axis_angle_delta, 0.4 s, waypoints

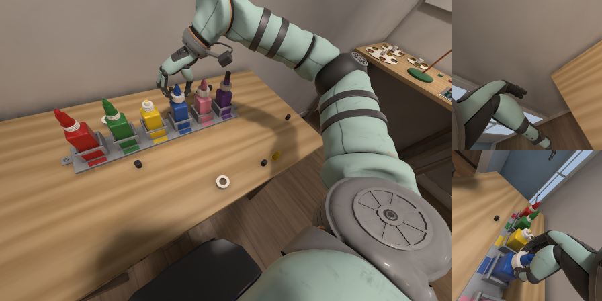R 559 -171 121, -1 -2 -100, 26 97 -2, 29, tips 13 20 104, 19 61 105, 4 61 105. L 441 388 285, 0 0 -100, -95 -30 0, 81, tips 13 10 103, 18 -89 104, 3 -90 105. Base. Camera 215 -46 407, 38 -41 -83, -53 -83 17

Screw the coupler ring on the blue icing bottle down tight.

right position: 0.0 0.1 0.0; rotation: 0.03 -0.04 -1.00 26.8; gripper: 1.4; thumb: 0.3 1.8 -0.5; index: -0.1 -1.2 -0.3; middle: 0.0 -0.5 -0.1
left position: 0.0 0.0 0.0; rotation: 0.98 0.05 0.19 0.1
base: 0.0 0.0 0.0
